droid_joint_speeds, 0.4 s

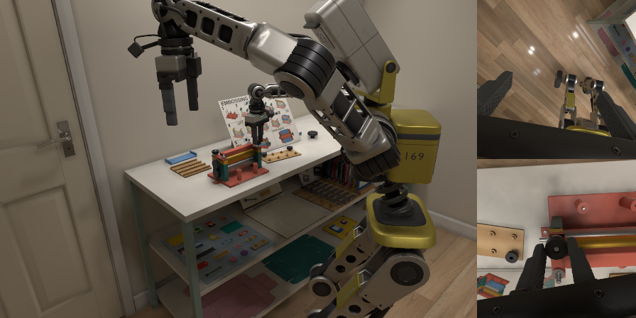R joints 91 68 -88 98 -89 94 -124, 437 -365 140, 0 0 -100, 44 90 0, 29. L joints -33 146 49 59 130 -111 16, 458 316 442, 0 0 -100, 0 -100 0, 110. Torso joints 374. Base. Camera 157 985 622, 24 -89 -38, -97 -25 -5

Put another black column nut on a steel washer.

[-0.02, 0.00, 0.00, -0.01, -0.01, -0.01, 0.26, 0.86, 0.00, 0.00, 0.00, -0.01, 0.00, 0.00, 0.00, 0.00, 0.000, 0.000, 0.000, 0.000]
